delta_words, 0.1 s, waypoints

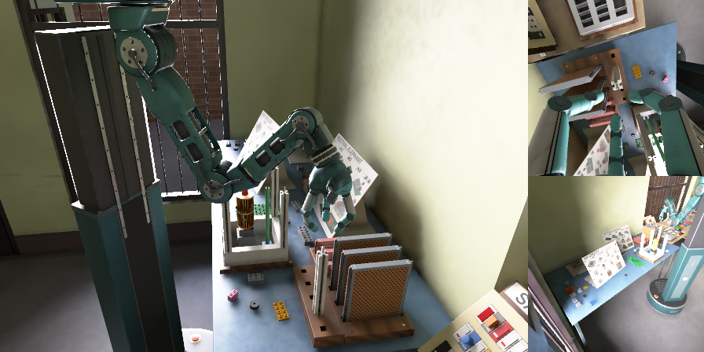R 144 478 711, 0 100 0, -80 0 61, 43, tips 0 -30 152, 26 15 152, -26 15 152. Base. Camera 1565, 0 44 90, 100 1 0

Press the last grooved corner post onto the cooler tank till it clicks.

R left 2 down 30 away 2 close 1t500500500i500500499m501500499 B500500500
